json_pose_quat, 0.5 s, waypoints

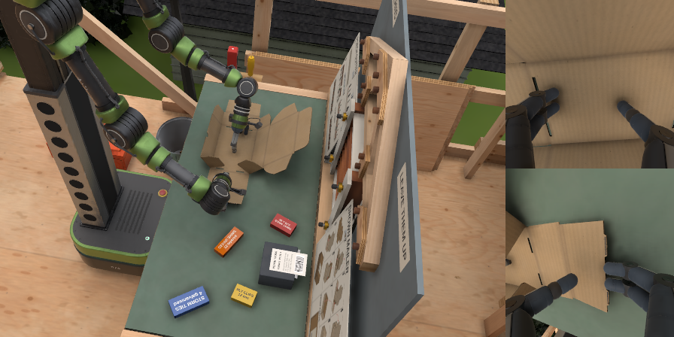R 538 -235 43, 1 33 -94, 2 -94 -33, 33, tips 0 -24 129, 12 26 132, -12 26 132. L 543 34 37, 0 0 -100, -17 -99 0, 84, tips 0 49 145, 12 -52 146, -12 -51 146. Base. Camera 703 -1162 1472, -5 60 -80, 98 16 6
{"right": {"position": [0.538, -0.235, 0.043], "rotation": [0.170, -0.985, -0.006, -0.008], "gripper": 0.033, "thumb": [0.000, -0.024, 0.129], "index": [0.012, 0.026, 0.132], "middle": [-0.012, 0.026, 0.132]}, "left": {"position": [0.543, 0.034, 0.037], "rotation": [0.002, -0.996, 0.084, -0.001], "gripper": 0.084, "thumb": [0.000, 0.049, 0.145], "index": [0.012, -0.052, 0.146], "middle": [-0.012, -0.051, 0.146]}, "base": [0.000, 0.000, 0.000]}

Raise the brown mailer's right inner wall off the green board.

{"right": {"position": [0.537, -0.201, 0.080], "rotation": [0.210, -0.976, 0.005, -0.063], "gripper": 0.023, "thumb": [0.000, -0.025, 0.130], "index": [0.012, 0.016, 0.128], "middle": [-0.012, 0.015, 0.128]}, "left": {"position": [0.540, 0.035, 0.027], "rotation": [0.003, -0.996, 0.087, 0.003], "thumb": [0.000, 0.052, 0.146], "index": [0.012, -0.050, 0.147], "middle": [-0.012, -0.050, 0.146]}}
